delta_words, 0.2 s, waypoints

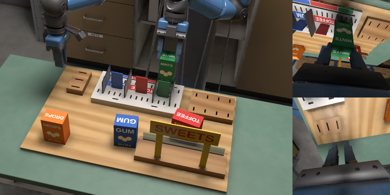R -246 924 1114, 0 100 0, -22 0 -98, 20. L 117 882 1104, -8 93 -36, 98 0 -22, 50. Base. Camera 1078, 3 70 72, 100 -5 0

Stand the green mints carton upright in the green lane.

R right 0 L down 23 away 1 close 3 B500500500
